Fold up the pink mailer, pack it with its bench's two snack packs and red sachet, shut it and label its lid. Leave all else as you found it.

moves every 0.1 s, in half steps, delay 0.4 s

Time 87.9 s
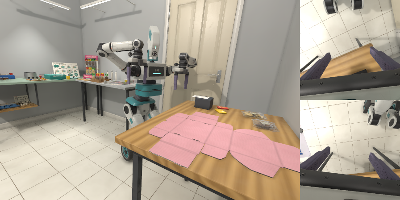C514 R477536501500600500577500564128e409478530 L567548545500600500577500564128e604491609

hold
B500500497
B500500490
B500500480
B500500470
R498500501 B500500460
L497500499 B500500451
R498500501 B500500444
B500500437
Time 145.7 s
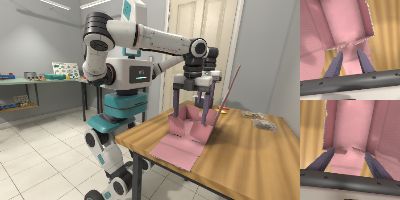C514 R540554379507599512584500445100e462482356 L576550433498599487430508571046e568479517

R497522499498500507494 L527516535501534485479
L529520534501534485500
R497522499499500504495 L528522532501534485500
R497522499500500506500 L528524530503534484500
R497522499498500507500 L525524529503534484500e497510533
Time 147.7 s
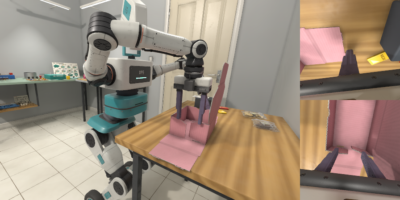C514 R540555379505600508584500445075e464481358 L600573465535591477554500584000e568497553

R496522499502500506497 L497512492
L493510486
R496522499 L489506481
L490506482500500500500
hold
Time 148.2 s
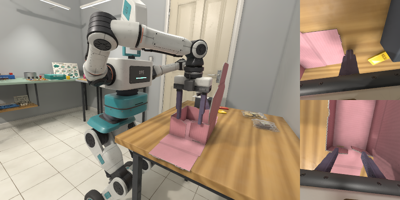C514 R540555379505600508584500445075e464481358 L600573464535591477555500583000e568497553

L497496492
L497484491497500503500
L496470489491500505500
L493462486484502510500
L488456479479502514500
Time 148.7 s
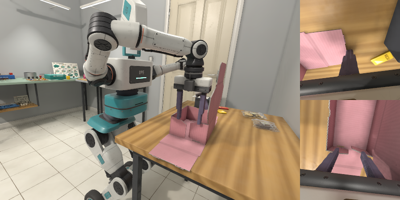C514 R540555379504600508584501445072e464481358 L598574462536591478554499584000e569496550

L484454472478500514500
L478456463474500518500
L473462454473502518500
L466474446471502519500
L464488441469500521500
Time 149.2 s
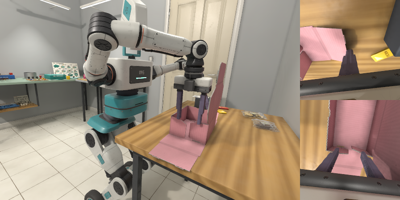C514 R540555379504600508584501445072e464481358 L597566461531590470554509583000e567497555

L465500443469500521500e501514504
L467510448471500519500e501514504
L467516450483500512500
L473522459493500505500
L495534493495500504500
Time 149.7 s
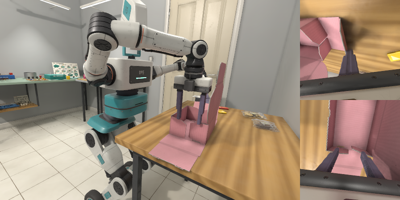C514 R540555379504600508584501445072e464481358 L590557449516584448551538577000e566500558

L525546534492500507500
L545550554
R497520499501500504500 L552546550
L558534513
L557522475500500500500
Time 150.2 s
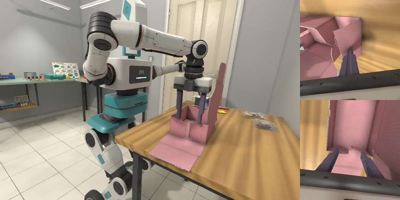C514 R540555379505600508584501445072e464481358 L583562439509576436546554571000e567502556

L530510460e524486455
L499500462
L490482472
L491466482
L491454482
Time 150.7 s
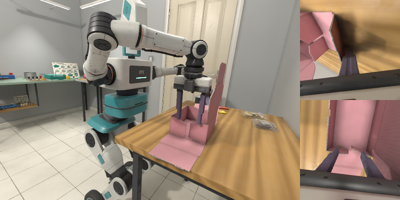C514 R540555379505600508584501445072e464481358 L598572445507574434545557569000e568508557

L488450477500500500525
L485456476
L485464476498500501540
L484476472498502501540
L479482465498502501534
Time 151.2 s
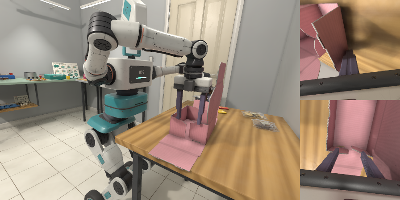C514 R540555379504600508584501445072e464481358 L596566439507575434545557569000e569505555

L474486458
L467488448e509472459
L463490445502500499500
L463492445506500498500
L465494444502498495500
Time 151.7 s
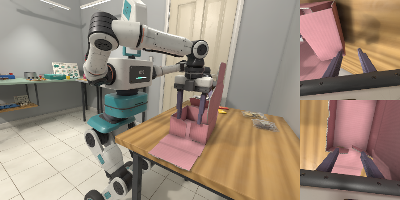C514 R540555379504600509584501445072e464481358 L591556432507574434545557569055e570500548

L467496448501496491500
L477508466507496485500
L493514486513494478500
L499518496517494475500
L501520496517494475500e488464449
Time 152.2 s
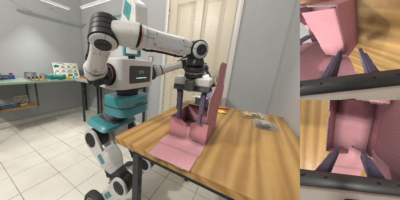C514 R540555379505600509584501445072e464481358 L581553417510575435546555570055e572491534

L501522496516494473500
L502524495513494470500
L501528496512496468500
L501528496512496468500
L501526497510496469500
